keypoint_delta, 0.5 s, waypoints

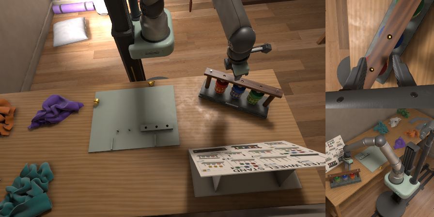R 259 632 490, 21 96 19, 15 16 -98, 42. Base. Camera 833, -6 88 47, 100 6 0

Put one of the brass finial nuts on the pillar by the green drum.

R436498479483476545545477574 B500500500
